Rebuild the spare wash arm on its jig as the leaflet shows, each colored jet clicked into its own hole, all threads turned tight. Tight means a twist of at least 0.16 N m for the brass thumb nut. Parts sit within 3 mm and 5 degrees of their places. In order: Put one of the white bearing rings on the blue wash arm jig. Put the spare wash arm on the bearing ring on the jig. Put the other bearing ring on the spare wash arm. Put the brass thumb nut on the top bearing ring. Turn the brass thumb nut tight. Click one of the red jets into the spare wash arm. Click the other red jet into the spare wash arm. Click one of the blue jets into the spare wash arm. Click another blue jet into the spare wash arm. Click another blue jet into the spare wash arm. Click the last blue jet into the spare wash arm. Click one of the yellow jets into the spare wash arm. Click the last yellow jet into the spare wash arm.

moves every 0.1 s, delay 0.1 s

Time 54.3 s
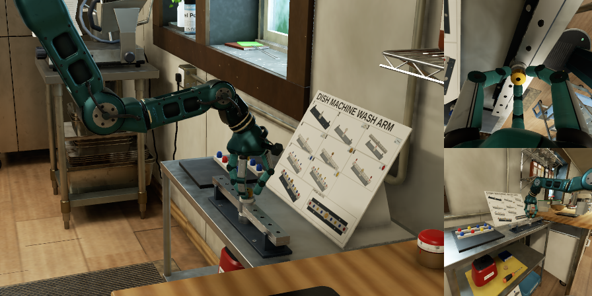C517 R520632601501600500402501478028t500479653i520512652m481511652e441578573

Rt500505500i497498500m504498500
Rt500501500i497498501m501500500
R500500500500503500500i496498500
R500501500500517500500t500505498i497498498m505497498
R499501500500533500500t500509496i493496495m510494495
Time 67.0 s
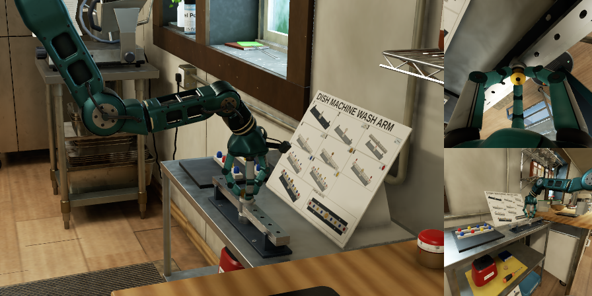C517 R520633601501600500427500431029t500477653i520511652m480512652e443578570

R501500499500448501500m498501500
R501500500501446500500
R501500500501446500500
R501499500500445500500
R501499500500445500500
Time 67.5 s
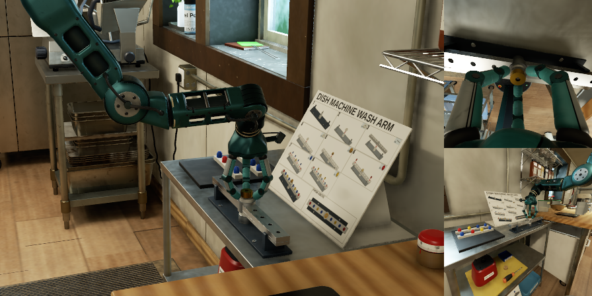C517 R520633601500600500520500402034t500474653i522513652m478513652e459569570

R500499500500446499500
R500500500500446498500
R499500500500446497500
R499499500500446496500
R499499500498446496500
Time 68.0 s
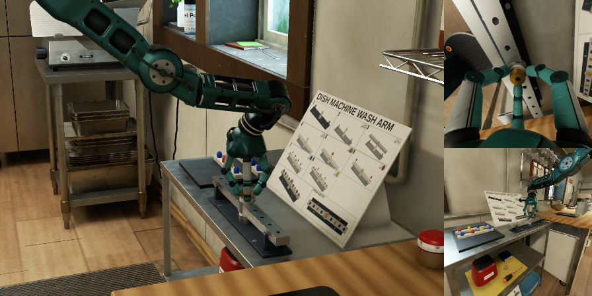C517 R520633601505600502594496467034t500474653i522513652m478513652e473554577

R499499501497446496500
R500499501497445497500
R500499501496445498500
R500500501495446499500
R500501501495446500500
